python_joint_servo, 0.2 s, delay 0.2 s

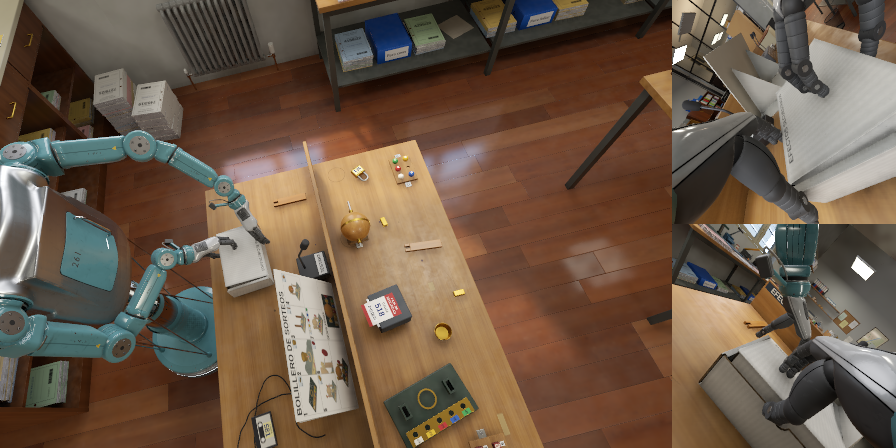R joints 15 6 -54 95 -24 -58 49, 429 29 92, 27 7 -96, 93 23 28, 51, tips 15 17 124, 21 81 125, 4 83 125. L joints 76 14 -127 49 -13 20 86, 560 83 69, 19 -2 -98, -30 95 -7, 96, tips 15 12 123, 22 -96 126, 4 -107 125. Torso joints 489. Base. Camera 815 -608 1311, 3 46 -89, 97 -24 -10
right.servo_j([0.258, 0.098, -0.940, 1.651, -0.415, -1.021, 0.862])
right.gripper.move(0.051)
right.move_thumb(0.015, 0.017, 0.124)
right.move_index(0.021, 0.081, 0.125)
right.move_middle(0.004, 0.083, 0.125)
left.servo_j([1.318, 0.239, -2.219, 0.850, -0.221, 0.353, 1.493])
left.gripper.move(0.096)
left.move_thumb(0.015, 0.012, 0.123)
left.move_index(0.022, -0.096, 0.126)
left.move_middle(0.004, -0.107, 0.125)
torso.move(0.489)
base.move(0.000, 0.000, 0.000)

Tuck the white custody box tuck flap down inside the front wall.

right.servo_j([0.275, 0.082, -0.933, 1.619, -0.341, -1.062, 0.823])
right.gripper.move(0.045)
right.move_thumb(0.015, 0.019, 0.124)
right.move_index(0.021, 0.077, 0.125)
right.move_middle(0.004, 0.080, 0.125)
left.servo_j([1.320, 0.238, -2.224, 0.851, -0.224, 0.355, 1.492])
left.move_index(0.022, -0.092, 0.128)
